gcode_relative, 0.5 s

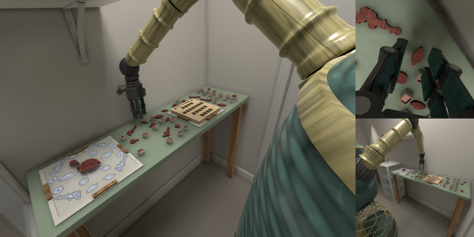R 844 -194 67, -1 1 -100, 56 -83 -1, 32. Base. Camera 158 164 453, 64 -58 -51, -70 -71 -8

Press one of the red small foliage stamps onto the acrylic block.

G91 G1 X4.6 Y-7.2 Z-1.0 A-0.2 B0.0 C0.7 S32.2
